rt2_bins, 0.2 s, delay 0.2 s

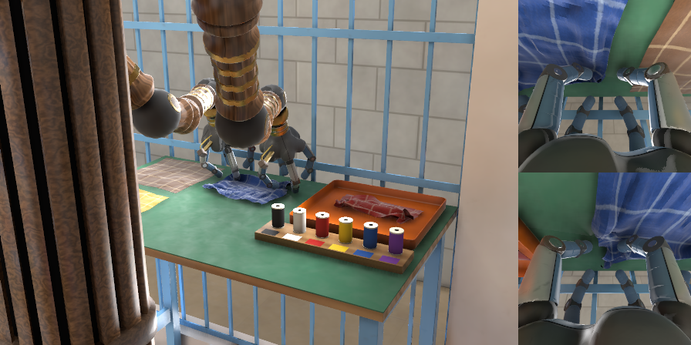R 815 56 11, 37 1 -93, 64 72 26, 71, tips 0 -44 179, 45 0 179, 0 47 178, -44 0 178. L 820 264 12, 38 0 -93, -66 70 -27, 67, tips 0 44 179, 44 0 179, 0 -42 179, -43 0 179. Base. Camera -643 -750 618, 80 50 -33, 52 -85 -2

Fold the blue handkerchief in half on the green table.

0 129 128 129 128 128 128 164 128 128 128 128 128 128 128 127 128 128 128 128 128 128 128 128 128 128 164 128 128 128 128 128 128 128 128 128 128 128 128 128 128 128
